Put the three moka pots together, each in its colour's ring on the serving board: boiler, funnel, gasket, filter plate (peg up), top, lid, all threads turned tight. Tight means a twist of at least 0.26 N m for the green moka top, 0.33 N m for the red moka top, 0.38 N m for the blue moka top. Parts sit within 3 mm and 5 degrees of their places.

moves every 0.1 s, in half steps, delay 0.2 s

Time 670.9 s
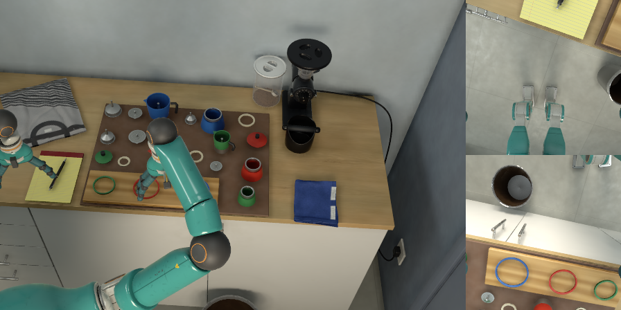C552 R468814465500600499402500478126t500425646i512574647m488574647e499783402 L365830484500600500597499523126t500575645i512426647m488426647e308788438

hold
R500494497e493486490 L502492499e497512510
R500480497e479462478 L502478499e497522522
R499468498e475446476 L500468497e499520526
R498472501e484454485 L500474500e502520523
R501488504e495476496 L500492503e503526520
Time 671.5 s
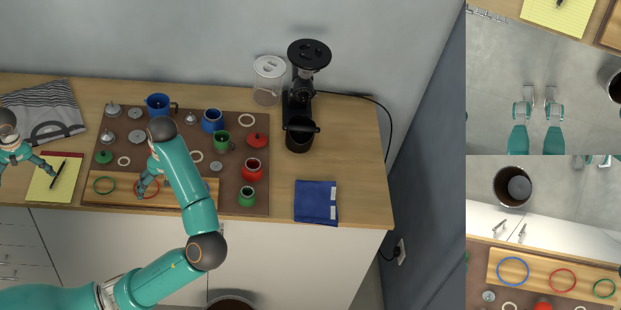C552 R468810464500600499402500478126t500425646i512574647m488574647e497779400 L365826483500600501597499523126t500575645i512426647m488426647e308791440

R501502504 Le502524513
hold
L500498500
hold
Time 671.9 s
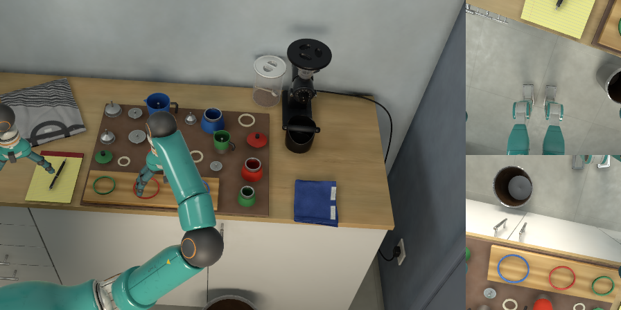C552 R468808465500600499402500478126t500425646i512574647m488574647e495773399 L365824484500600500597499523126t500575645i512426647m488426647e309796444

hold
hold
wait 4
R521510512503482508500t500502500i500498500m500498500e544538520 L492506503t500497500i500503500m500503500
R543524525506462518500t500511500i500489500m500489500e576572536 L482512509t500489500i500511500m500511500e484498495
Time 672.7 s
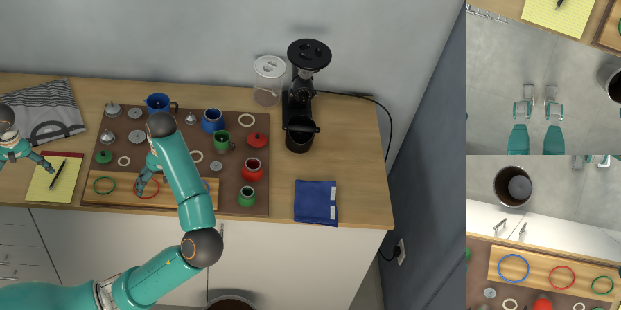C552 R468808465500600499402500478126t500425646i512574647m488574647e495773399 L365824484500600500597500523126t500575645i512426647m488426647e309795444

R557546547509440526500t500512500i500488500m500488500e574584540 L475516513t500488500i500512500m500512500e477494489
R555564561514422529500t500511499i500489499m500489499e561582542 L467518516t500489500i500511500m500511500e473492487
R535574571517414527500t500508499i500490499m500490499 L460522517t500492500i500511500m500511500e473492487
R511580576518410521500t500506500i500489500m500489500 L457524516500502500500t500494500i500511500m500511500e472492486
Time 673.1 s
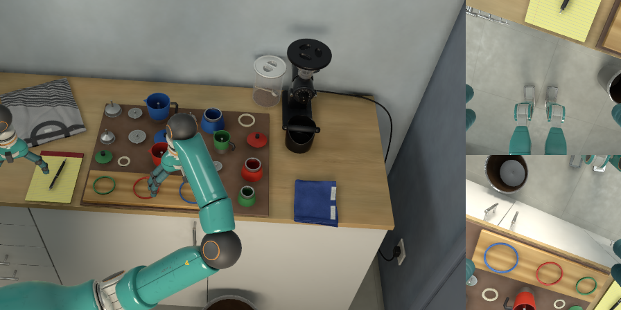C552 R476813470487599502413490452113t500434646i512564647m488564647e507785405 L361826485500600500597500523114t500566646i512435647m488435647e306795443

R488580578519410516500t500506500i500495500m500495500 L459526518t500495500i500511500m500511500e473496487
R468574578521410512500t500506500i500494500m500494500 L460524520t500494500i500511500m500511500e476502491
R448570575522410509500t500507500 L459524518t500493500i500511500m500511500
R433562571524410505500t500503501i500493500m500493500 L459526518t500492500i500511500m500511500
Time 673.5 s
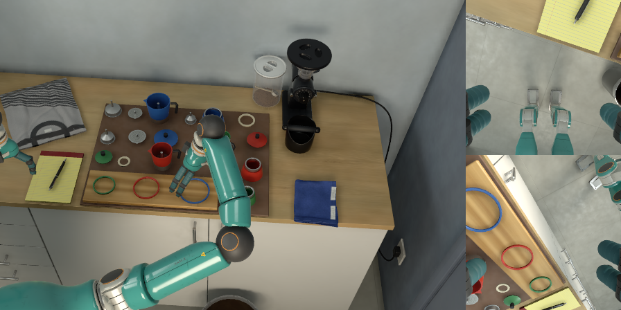C552 R477832489467594498472488405092t500444646i512553647m488553647e514805424 L351832489500600501598500522090t500557646i512449647m488449647e299794440

R421552568525410504500t500499500i500499500m500499500e463568604 L459524518t500492500i500511500m500511500
R412544562524410499500t500499500i500498500m500498500 L459522518t500491500i500505500m500505500
R403532557525408497500t500512500i500491500m500491500e434534596 L459524518t500491500i500505500m500505500e487508499
R401524551524410492500t500503500i500501500m500501500e428506580 L459524518t500491500e482516499
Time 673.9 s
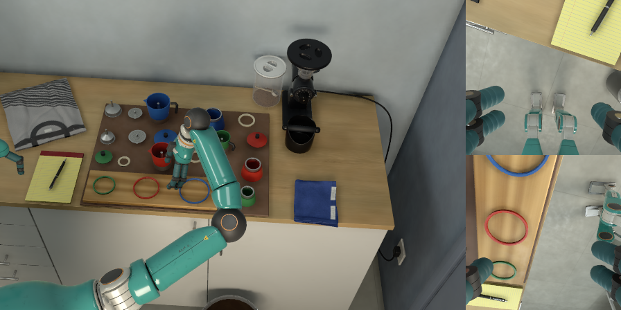C552 R465844502465593492532503405084t500447646i512548646m488548646e509818442 L343837493500600500598500522071t500549646i512461647m488461647e295796439

R402514545525412489500e425484567 L460522517t500500499i500501500m500501500e481522501
R402504539525412487500e424472558 L460524517500502500500t500493499i500507499m500507499e483514497
R404498535524412482500e418466550 L465524516t500497500i500501500m500501500e486514498
R408490530525414479500e416458542 L468518514t500492499i500505499m500505499e489510498
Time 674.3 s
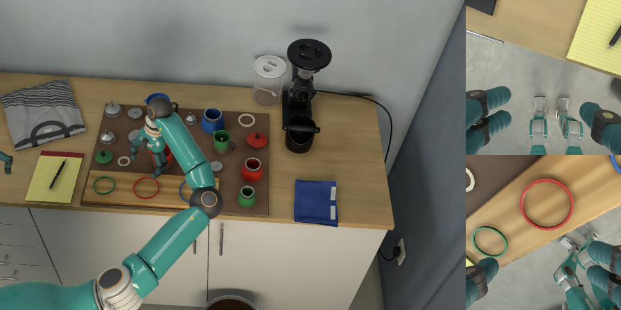C552 R440850515480597489589514457080t500451646i512548647m488548647e489819464 L333843497500600500598500522059t500541646i512465647m488465647e290801439

R428486523519430481500e435458523 L475514511t500498500i500498500m500498500
R451486514514452485500e453472514 L483510507
R478490507508476494500e479486505 L492504503
L498504501
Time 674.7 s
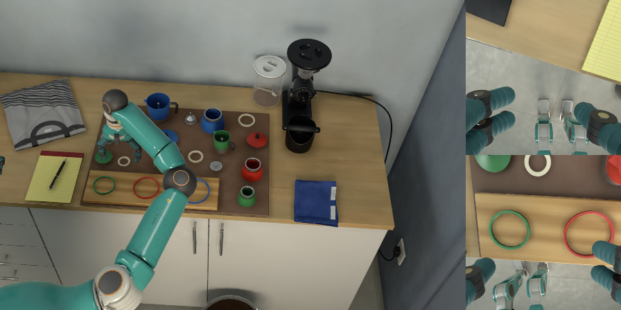C552 R424848521497600496599503511082t500450646i512549647m488549647e476812471 L327847500500600500598500521049t500534645i512468646m488468646e288802438

R503500500500500500500
hold
hold
B505497497
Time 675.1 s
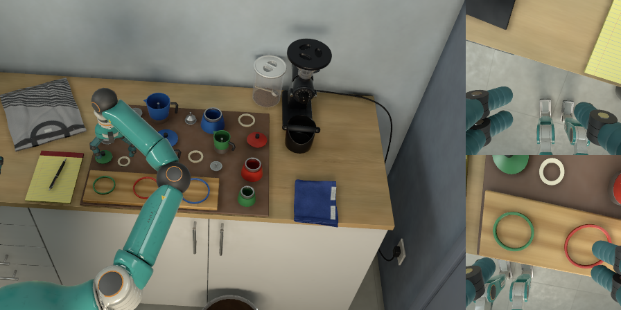C552 R422847521500600500598500522082t500450646i512549646m488549646e473810471 L326847500500600500598500521052t500535645i512466646m488466646e288803438

L500500500 B515491491
B525484485
B534477479
B542472474
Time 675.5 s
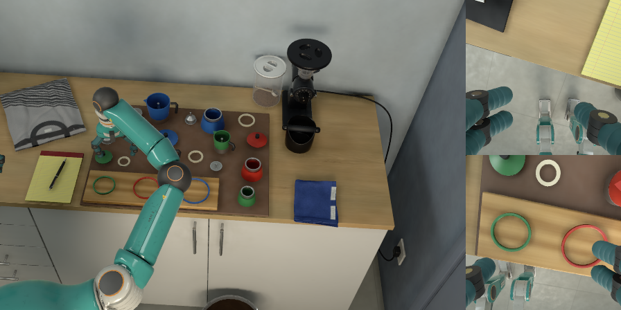C552 R424846523500600500598499521082t500450646i512549646m488549646e475810473 L328847503500600501598500520052t500535645i512466646m488466646e289803442

B547468471
B550466469
B552465468
B552466468
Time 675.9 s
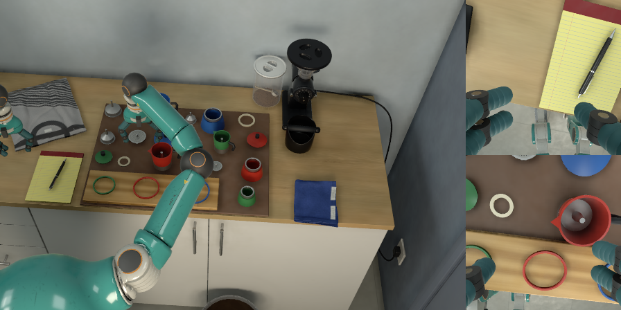C552 R444847540500600500599500513082t500450646i512549646m488549646e491810486 L347847528500600500599500513052t500535645i512466646m488466646e303803469

B550467469
B545469471
B539473475
B531479480
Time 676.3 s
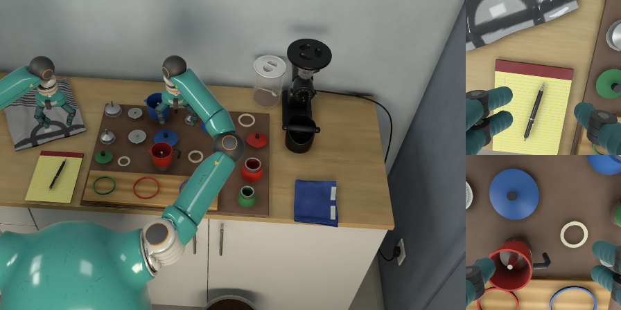C552 R472847560500600500600500503082t500450646i512549646m488549646e513810501 L374847557500600500600500503052t500535645i512466646m488466646e325803503

B522486486
B513492492
hold
hold
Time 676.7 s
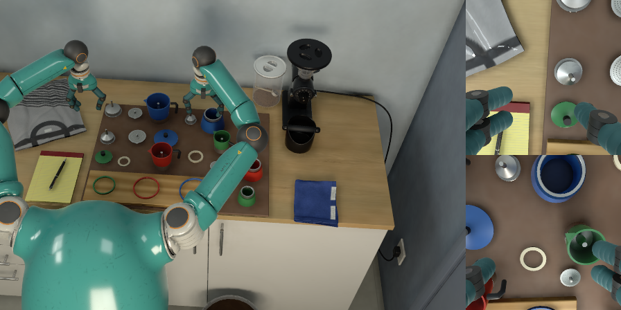C552 R492848571500600500600500497082t500450646i512549646m488549646e529810510 L394848575500600500600500496052t500535645i512466646m488466646e341803525

hold
hold
hold
hold
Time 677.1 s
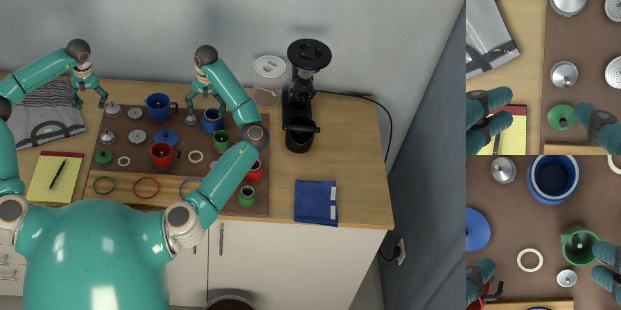C552 R491847571500600500600500497082t500450646i512549646m488549646e528810510 L394847574500600500600500496052t500535645i512466646m488466646e341803524

hold
R508516524
R517536550
R521554566
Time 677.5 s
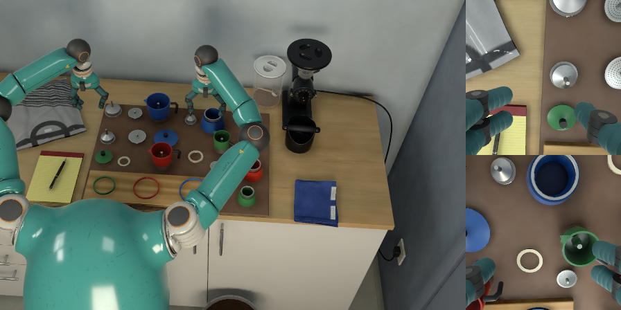C552 R492847572500600500600500497082t500450646i512549646m488549646e528811511 L394847575500600500600500496052t500535645i512466646m488466646e341803524

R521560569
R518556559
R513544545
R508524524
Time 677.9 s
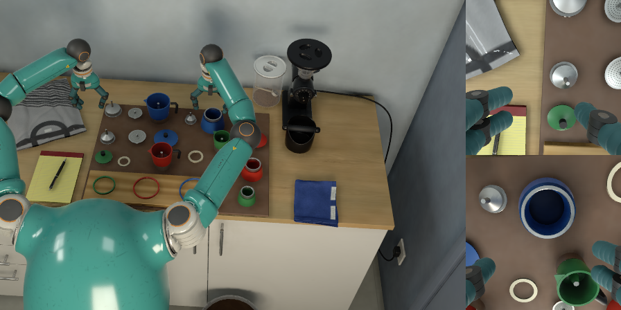C552 R496858584500600499600500496082t500450646i512549646m488549646e521815516 L394847575500600500600500496052t500535645i512466646m488466646e341803524

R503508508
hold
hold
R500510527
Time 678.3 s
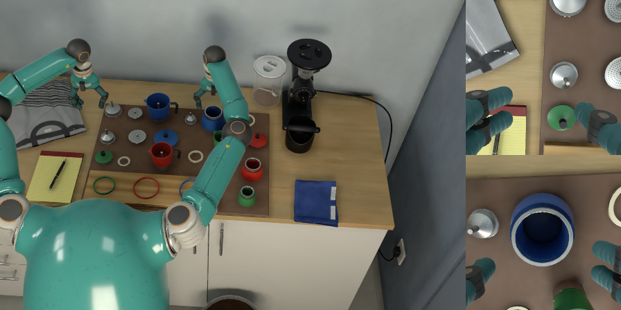C552 R498864590500600500600500497082t500450646i512549646m488549646e517818519 L394847575500600500600500496052t500535645i512466646m488466646e341803524

R502522553502500499500
R499538543
R499550516
R502548503
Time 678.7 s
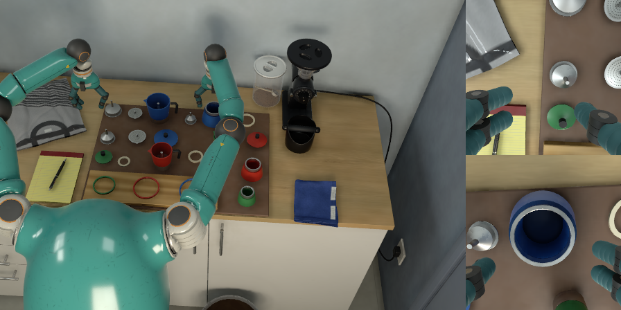C552 R498866596500600500600500496082t500450646i512549646m488549646e509819523 L394847575500600500600500496052t500535645i512466646m488466646e341803524

R503538500
R498526501
R498518501
R500508500
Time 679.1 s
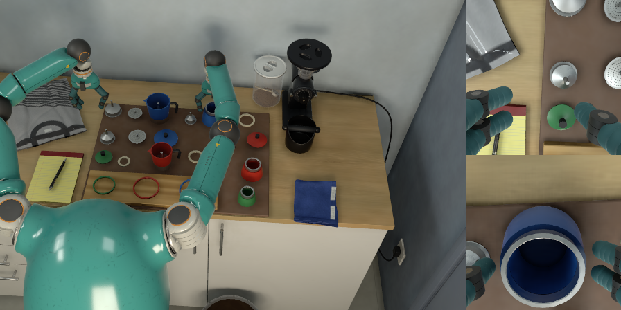C552 R498876598500600500600500497082t500450646i512549646m488549646e508824524 L394847575500600500600500496052t500535645i512466646m488466646e341803524

hold
R500500500
hold
hold
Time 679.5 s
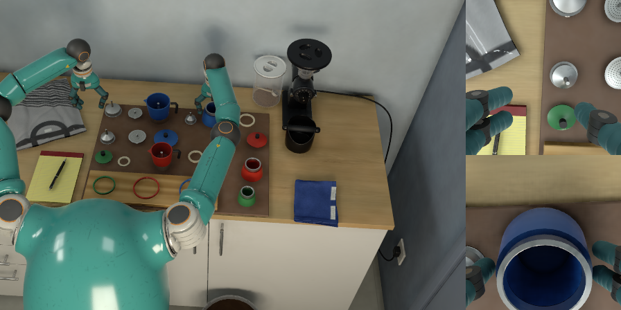C552 R498878598500600500600500497082t500450646i512549646m488549646e508825524 L394847575500600500600500496052t500535645i512466646m488466646e341803524

hold
R500500500500502500500t500507500i500492500m500492500
Rt500511500i500488500m500488500
R500500500500502500500
Rt500500499i500499500m500499500
Rt500507499i500495500m500495500
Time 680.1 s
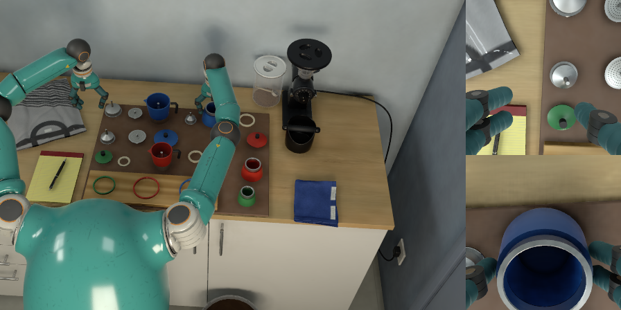C552 R498879598500600500600500495072t500455646i512543647m488543647e508825524 L394847575500600500600500496052t500535645i512466646m488466646e341803524

Rt500515498i500491499m500491499
Ri500490499m500490499
R499494498t500519498i500486499m500486499
R498468491500494500500i500485499m500485499
R496436481500488500500
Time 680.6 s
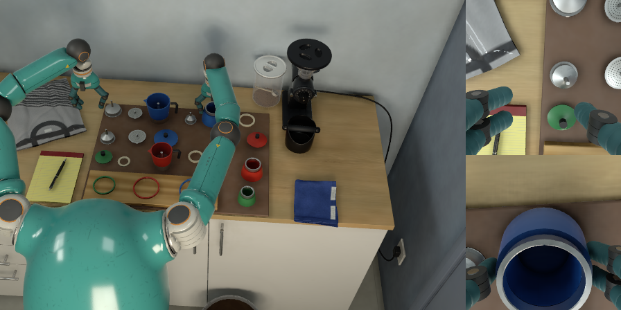C552 R498878598500600500600500495070t500455645i512543647m488543647e508825524 L394847575500600500600500496052t500535645i512466646m488466646e341803524

R491420457500478500500i500485498
R485422432498468501500
R484428417498462501500
R481436410498458501500
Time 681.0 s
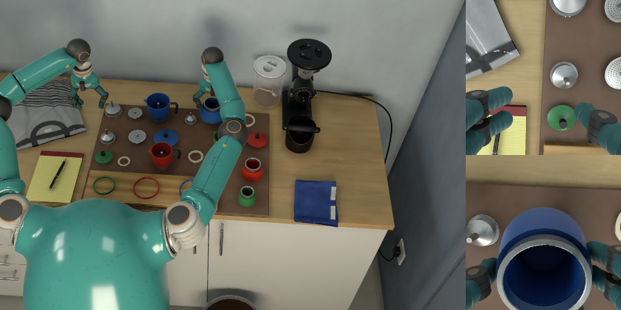C552 R496863589501600500599499511069t500456645i512542647m488542647e518818519 L394847575500600500600500496052t500535645i512466646m488466646e341803524

R481456403498454501500
R477476395498450501500
R477492391498448501500e557488446
R477502391497448500500
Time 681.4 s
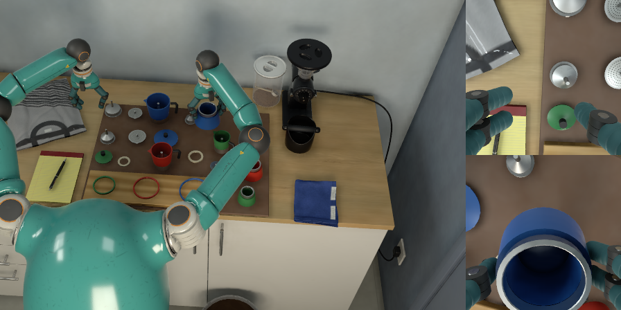C552 R491853568500600501589499545069t500456645i512542647m488542647e533814508 L394847575500600500600500496052t500535645i512466646m488466646e341803524

R478512392497450500500
R477518395498450501500
R481518410497458502500
R483516430497468502500
